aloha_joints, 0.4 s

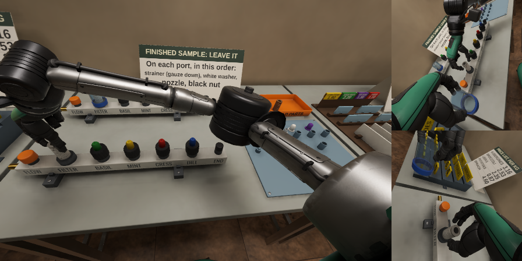R joints 89 0 -73 84 56 -75 36, 483 204 115, 0 0 -100, 71 71 0, 36, tips 14 21 124, 24 72 125, 6 73 125, -10 42 58, -22 41 53. L joints 143 91 -114 101 120 -82 -43, 432 381 196, 0 -2 -100, -54 84 -2, 41, tips 15 -19 124, 24 -75 125, 7 -74 125, -10 -43 56, -22 -42 51. Torso joints 220. Base. Head -19 36. Camera 150 -28 408, 67 -26 -69, -32 -95 5
[2.492, 1.580, -1.992, 1.769, 2.103, -1.433, -0.747, 0.42, 0.015, -0.019, 0.124, 0.024, -0.075, 0.125, 0.007, -0.074, 0.125, -0.010, -0.043, 0.056, -0.022, -0.042, 0.051, 1.550, -0.006, -1.275, 1.469, 0.981, -1.312, 0.633, 0.38, 0.014, 0.021, 0.124, 0.024, 0.072, 0.125, 0.006, 0.073, 0.125, -0.010, 0.042, 0.058, -0.022, 0.041, 0.053, 0.220, 0.000, 0.000, 0.000, -0.330, 0.620]

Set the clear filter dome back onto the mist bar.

[2.495, 1.606, -1.984, 1.855, 2.009, -1.369, -0.547, 0.26, 0.018, -0.045, 0.117, 0.022, -0.059, 0.122, 0.006, -0.062, 0.121, -0.010, -0.044, 0.056, -0.021, -0.041, 0.051, 1.607, 0.039, -1.230, 1.523, 1.048, -1.371, 0.631, 0.44, 0.015, 0.018, 0.124, 0.024, 0.075, 0.125, 0.006, 0.075, 0.125, -0.010, 0.041, 0.063, -0.021, 0.039, 0.057, 0.221, 0.000, 0.000, 0.000, -0.330, 0.620]
